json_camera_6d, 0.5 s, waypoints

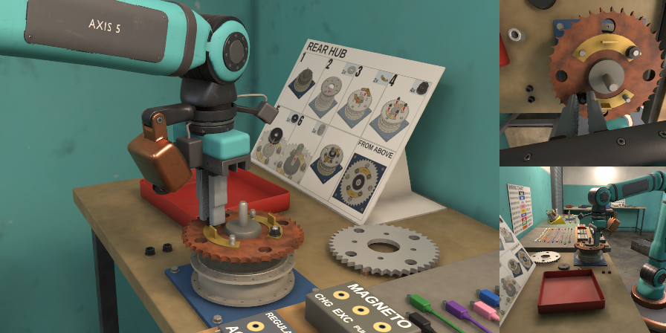R -52 64 848, 0 95 32, 65 25 -72, 13. Base. Camera 438, 0 -95 -32
{"arm": {"position": [-0.052, 0.064, 0.848], "rotation": [0.763, -0.208, 0.611, 0.646, 0.246, -0.723], "gripper": 0.013}, "base": [0.000, 0.000, 0.000]}

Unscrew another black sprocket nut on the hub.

{"arm": {"position": [-0.053, 0.063, 0.847], "rotation": [0.898, 0.145, -0.415, -0.440, 0.289, -0.851], "gripper": 0.018}, "base": [0.000, 0.000, 0.000]}
